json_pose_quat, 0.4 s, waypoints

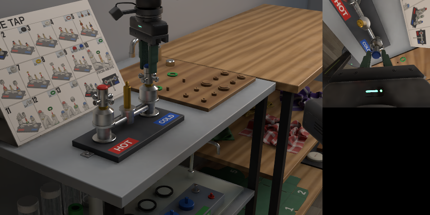R 229 543 148, 0 0 -100, 94 35 0, 31. Base. Camera -925 768 546, 89 -20 -40, -21 -98 1
{"arm": {"position": [0.229, 0.543, 0.148], "rotation": [0.002, -0.569, -0.823, 0.001], "gripper": 0.031}, "base": [0.000, 0.000, 0.000]}

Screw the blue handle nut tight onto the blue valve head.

{"arm": {"position": [0.230, 0.542, 0.148], "rotation": [0.001, -0.120, -0.993, -0.001]}}
